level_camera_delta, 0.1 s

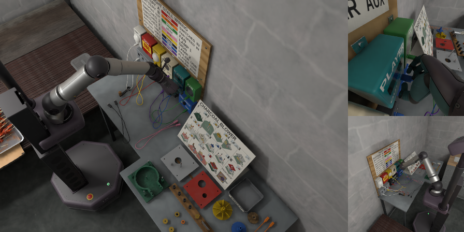R 51 1441 1011, 45 83 33, 58 0 -81, 15, tips 16 26 106, 17 68 108, 7 44 67, -10 42 59, -22 41 53. Base. Camera 1634, 1 87 50, 100 -1 0

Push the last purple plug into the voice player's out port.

R474474482501499499499t500501500i500500499m500500506r500499504l500500503 B500500500
